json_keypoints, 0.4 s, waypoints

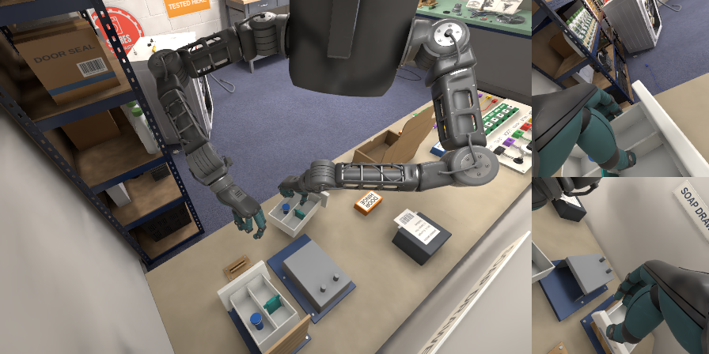R 545 -118 1000, 28 11 -95, 14 98 15, 40, tips 15 20 125, 24 74 126, 6 74 125, -10 40 66. L 304 -60 877, 1 0 -100, 32 95 1, 51, tips 15 -14 124, 23 -80 126, 6 -80 125, -10 -43 56. Base. Camera 864 96 1602, -62 -29 -72, -37 93 -6
{"right": {"points": [511.1, -130.8, 1114.8, 540.7, -147.3, 995.9, 548.9, -88.9, 1004.8], "thumb": [15.0, 19.8, 124.6], "index": [23.5, 74.5, 125.8], "middle": [6.3, 74.3, 125.4], "ring": [-9.8, 40.2, 66.2]}, "left": {"points": [303.3, -60.1, 997.2, 315.5, -26.0, 877.4, 292.7, -93.0, 876.9], "thumb": [14.9, -14.1, 124.4], "index": [23.4, -79.8, 125.6], "middle": [5.8, -79.9, 125.1], "ring": [-10.1, -42.8, 55.9]}, "base": [0.0, 0.0, 0.000]}

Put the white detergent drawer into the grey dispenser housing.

{"right": {"points": [511.2, -131.0, 1114.9, 540.7, -147.7, 995.9, 549.0, -88.9, 1004.9], "thumb": [15.3, 19.7, 124.5], "index": [23.5, 74.7, 125.9], "middle": [6.6, 74.5, 125.6], "ring": [-9.8, 40.2, 66.7]}, "left": {"points": [348.0, -87.0, 1000.8, 345.2, -59.5, 880.8, 352.9, -114.6, 880.9], "thumb": [17.0, -42.9, 118.3], "index": [22.1, -63.8, 123.3], "middle": [5.5, -67.2, 122.2], "ring": [-10.0, -42.0, 56.5]}, "base": [0.0, 0.1, 0.000]}
